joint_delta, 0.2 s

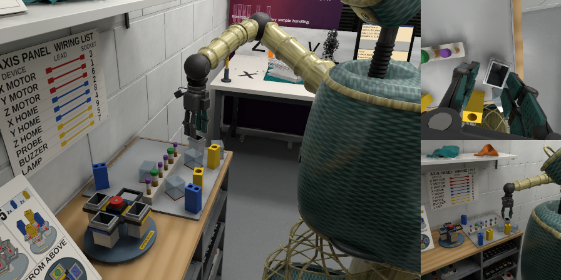R joints 117 46 71 126 -75 -80 102, 569 -117 119, 0 1 -100, -43 -90 -1, 48. Torso joints 492. Camera 277 907 653, 20 -86 -48, -97 -24 3

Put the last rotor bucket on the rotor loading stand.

R501511496503495494497500
